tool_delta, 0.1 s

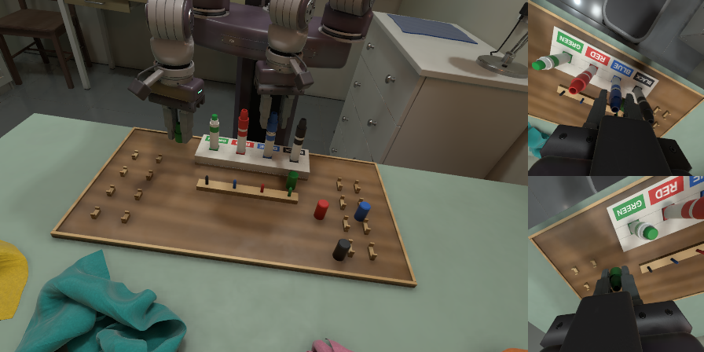R -135 364 527, 1 100 0, 96 -1 -28, 21. L 61 332 565, 0 100 0, 98 0 19, 32. Base. Camera 465, 8 66 75, 99 -12 0

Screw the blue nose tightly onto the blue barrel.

R500500500500500500479 L500500502500500446500 B500500500
